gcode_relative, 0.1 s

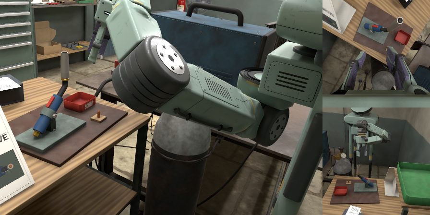R 659 104 289, 31 7 -95, 55 -82 12, 56. Camera 126 675 502, 43 -80 -42, -84 -52 12

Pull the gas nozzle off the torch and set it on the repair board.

G91 G1 X17.4 Y-2.1 Z5.0 A2.1 B-1.2 C-5.2 S55.8
